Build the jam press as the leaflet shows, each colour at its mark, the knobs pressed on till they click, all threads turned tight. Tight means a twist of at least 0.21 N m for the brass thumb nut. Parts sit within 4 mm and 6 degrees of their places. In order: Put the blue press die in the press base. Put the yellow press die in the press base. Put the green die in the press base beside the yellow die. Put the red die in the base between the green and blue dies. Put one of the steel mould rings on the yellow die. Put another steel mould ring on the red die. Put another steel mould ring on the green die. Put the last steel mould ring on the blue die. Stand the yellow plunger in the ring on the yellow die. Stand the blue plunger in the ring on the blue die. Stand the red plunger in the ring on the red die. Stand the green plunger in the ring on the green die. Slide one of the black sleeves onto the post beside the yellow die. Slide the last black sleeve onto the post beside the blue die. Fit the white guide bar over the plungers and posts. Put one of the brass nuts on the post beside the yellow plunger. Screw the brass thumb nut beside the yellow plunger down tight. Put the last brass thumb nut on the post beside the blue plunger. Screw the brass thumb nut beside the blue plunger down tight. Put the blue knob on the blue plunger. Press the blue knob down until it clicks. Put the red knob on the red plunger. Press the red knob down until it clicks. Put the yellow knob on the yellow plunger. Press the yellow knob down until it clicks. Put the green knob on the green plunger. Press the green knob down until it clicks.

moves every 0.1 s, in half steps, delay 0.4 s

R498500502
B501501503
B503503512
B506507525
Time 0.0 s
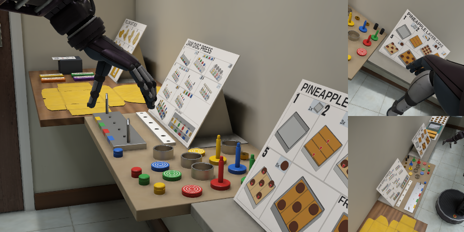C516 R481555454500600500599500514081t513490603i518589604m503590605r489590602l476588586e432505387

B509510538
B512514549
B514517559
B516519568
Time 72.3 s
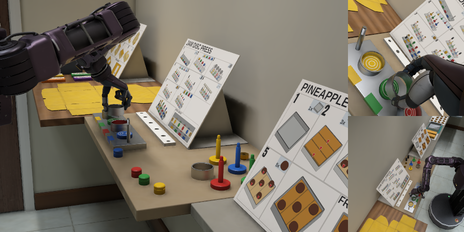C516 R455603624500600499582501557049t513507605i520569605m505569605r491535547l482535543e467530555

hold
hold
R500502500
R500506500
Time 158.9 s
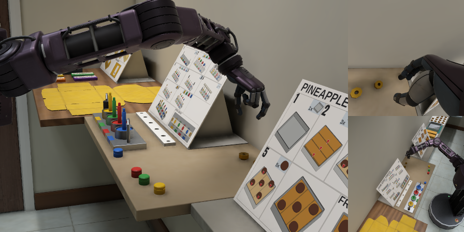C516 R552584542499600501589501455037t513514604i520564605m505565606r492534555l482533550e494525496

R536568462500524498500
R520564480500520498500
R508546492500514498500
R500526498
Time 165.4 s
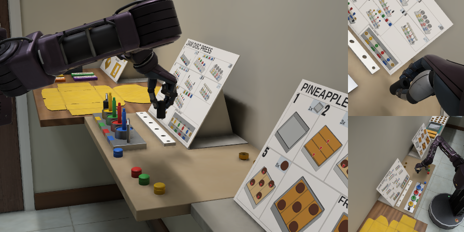C516 R492584566500600500584500554016t513523604i520552606m504551605r491536547l482535543e493524488

R460510522e478476550
R480510510
R492504504500500500500
hold
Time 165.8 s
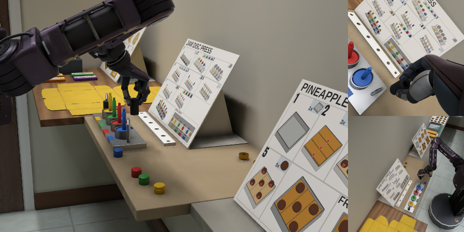C516 R474585576500600500583500556016t511523605i519552606m504551605r491536547l482535543e489515507

hold
R498500502
R500502504t502517495i499491497m500493497
R500504504
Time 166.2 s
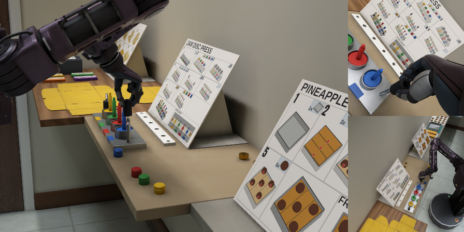C516 R470586578500600500583500556016t511523605i519552606m504551605r491536547l482535543e486512514

R500506502
R498512502
R498520500
R498528500
R498534500
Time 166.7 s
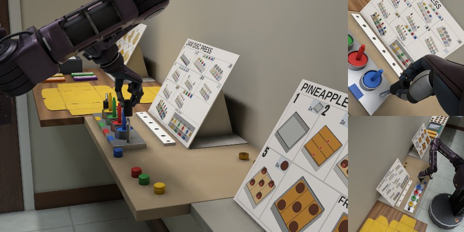C516 R471587578500600500583500556016t511523605i520552606m504551605r491536547l482535543e486513515

R498542500
R498548500
R498550500
R498550500e504532522
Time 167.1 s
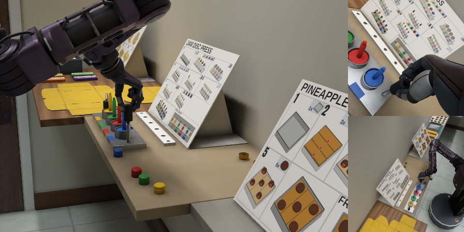C516 R471591578500600500583500556016t511523605i520552606m504551605r491536547l482535543e487515516

R498544500e504522516
R498536500
R498520502
hold
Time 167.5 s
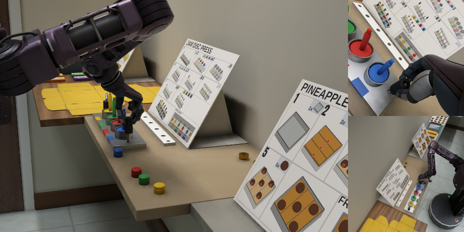C516 R471600578500600500583500556016t511523605i520552606m504551605r491536547l482535543e488521520

Rt503517495
hold
hold
R498498500t502509498i499495499m500497499
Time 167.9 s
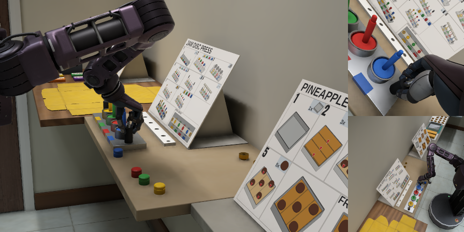C516 R471607578500600500583500556016t511523605i520551606m504551605r491536547l482535543e489525523

Rt499500500i500499500m500499500
R498496500t500498500i500502500m500502500
R498494502t500496500i500504500m500504500
R498482500t501491499i500512499m500512499r500500501l500500501
R498468502500502500500t501488499i500515499m500515499r500497503l500498504
R500448508500504500500t501493500i500511500r500498505l500499503
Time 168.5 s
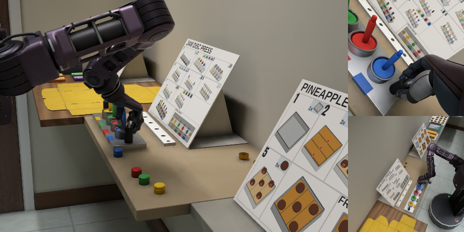C516 R471606578500600500583500556017t511522605i520552606m504551606r491536547l482535543e489525522

R504434522500506500500i500505500m501505500r500499503l501498504
R510432544500510500500r500500502l500500502
R515442564500510500500r500500502e474466526
R523458584500512500500l500500501
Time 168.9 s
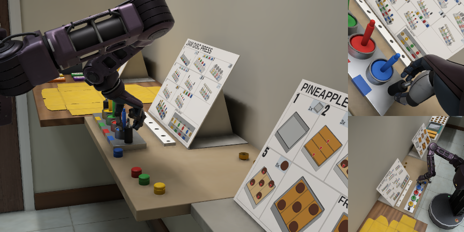C516 R471603578500600500583500556037t512513604i520563605m504562605r492535548l482535544e489523521

R527472596500512498500r500500502l500500501
R529486604500512498500r500500502
R529498606500512500500l501500501
R529512604502512500500r500500502e465536580
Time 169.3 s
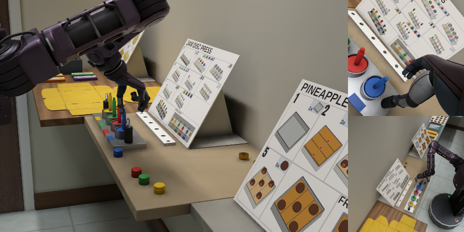C516 R473591586500600500586500551044t512511605i520568605m505567605r492534552l481534548e485516522

R529524602502512500500r500500501e461546582
R525542590502512498500l500499501e461558578
R521558576502512498500e463568570
R514572552502510498500
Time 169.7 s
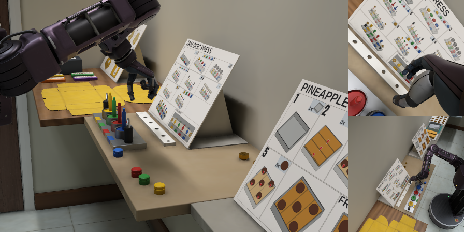C516 R479588605500600499590501544044t512511605i520568605m505567605r492534554l482534549e480518535

R508574532502508498500
R502562514502506498500
R500542506502504498500
R500522500
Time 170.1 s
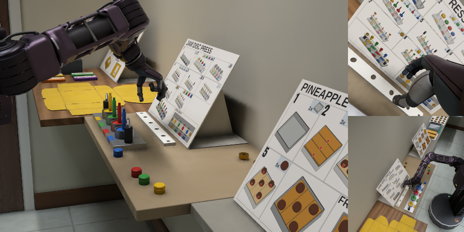C516 R484595622499600499593501537044t512511605i520568605m505567605r492534555l482533550e472528550

R498508498500502498500
hold
R498498500
hold
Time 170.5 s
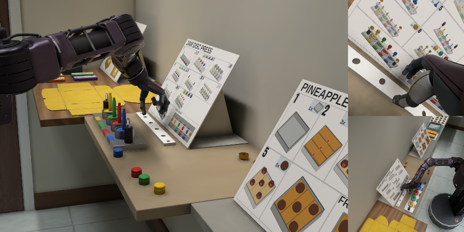C516 R485607627500600500595500533044t512511605i520568605m505567605r492534555l482533550e469538555

hold
R498510500
R498522500
R498536500e502532500
R500540498e506544500
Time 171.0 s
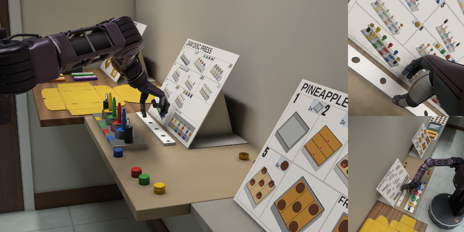C516 R486608627500600500595500532044t512511605i520568605m505567605r492534555l482533550e469539556

R500536498
R498526500
R498514500m500501500
R498506500
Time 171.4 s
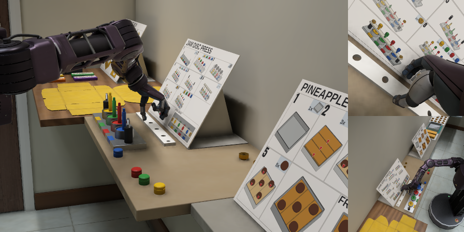C516 R485612627500600500595500532044t512511605i520568605m505567605r492534555l482533550e469542556

hold
Rm500502501
hold
Rt500505500i500495500m500496500
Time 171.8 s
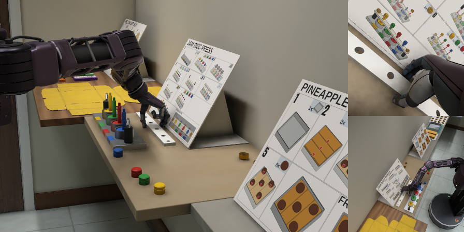C516 R486617627500600500595500532044t512511605i520568605m505566605r492534555l482533550e469548556

R498502498m500495500
Rt500505500i500495500m500495500
Rt500505500i500495500m500495500
Rt500505500i500495500m500499500
Rt500500499i500495500
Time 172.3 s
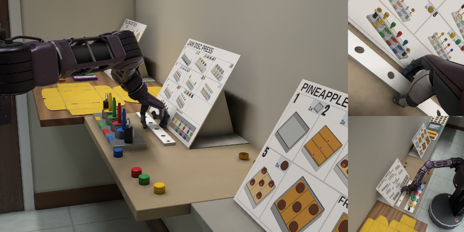C516 R486617627501600500595499532040t512513605i520565605m505565605r492534555l482533550e469548556

Rt501513497i499494499m500493498r500500499l500500499
Rt502527492i498488497m499487495r500500498l501500498
Rt504537486i498483494m499482493r500500497
Rm499483493l501500498
R498492500t504536486i498481494m500482493r500500498l501500498
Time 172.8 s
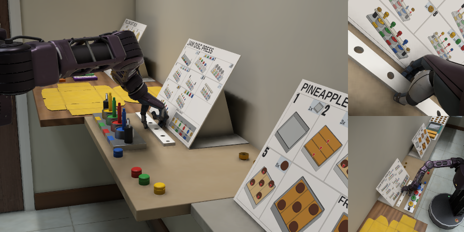C516 R486617627500600500595500532034t513514605i520560606m505561605r492534555l482533550e469548556

R498476500r500500498
R498450500r500500498l500500498
R496426498
R488404496r500500498l500500498
R478392494500498500500e504432486
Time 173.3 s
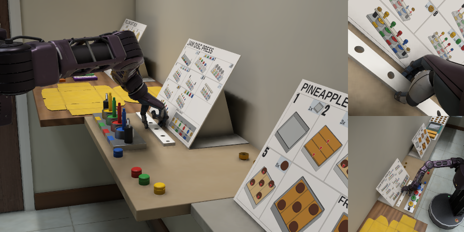C516 R486617627500600500595500532030t513517604i520560605m506560605r492533552l483533547e469548556

R464398488e496424486
R448412482t504537485i498482495r500501498l500501499e486418488
R430438475e476422492
R416464471e470432498
